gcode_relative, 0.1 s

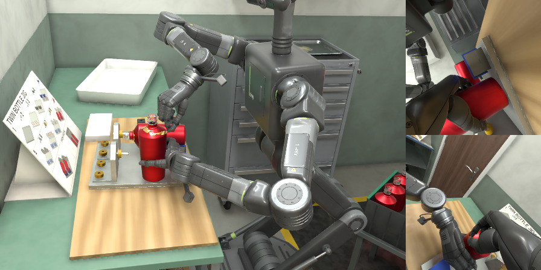R 392 116 215, 16 10 -98, 85 49 19, 0, tips 15 40 124, 16 54 125, 6 44 71, -10 41 63, -21 40 56. L 444 81 97, 73 -62 -29, 66 75 4, 70, tips 15 1 125, 21 -85 125, 4 -84 126, -13 -84 122, -27 -96 106. Base. Camera 554 1194 762, -21 -86 -46, -98 21 5

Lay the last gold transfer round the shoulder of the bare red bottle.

T1 G91 G1 X-0.4 Y-0.9 Z0.0 A0.3 B-0.2 C0.6 S0.4
T2 G91 G1 X0.0 Y0.0 Z0.0 A0.0 B0.0 C0.0 S55.1
